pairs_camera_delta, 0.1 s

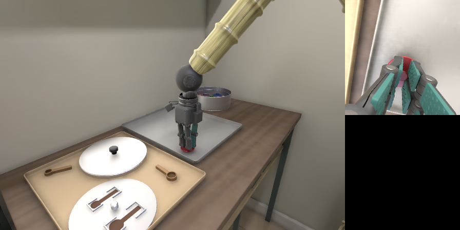R 54 98 708, 2 92 39, 67 -30 68, 11. Base. Camera 408, -1 -92 -40

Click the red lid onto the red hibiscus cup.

position x=+4 y=-21 z=+9 grip=-11 | base forward=+0 left=+0 turn_left=+0.0
